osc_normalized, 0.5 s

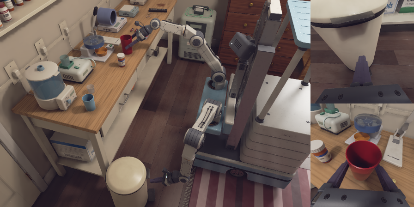R 929 -51 824, 76 34 -56, 41 -91 0, 72. L 555 581 251, 81 9 -58, 11 -99 0, 0. Camera 310 1241 1668, 22 -67 -71, -96 -30 -1

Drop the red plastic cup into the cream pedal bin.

[-0.448, 0.409, 0.242, -0.021, 0.022, 0.181, -0.66, 0.000, 0.000, 0.000, 0.000, 0.000, 0.000, 1.00]
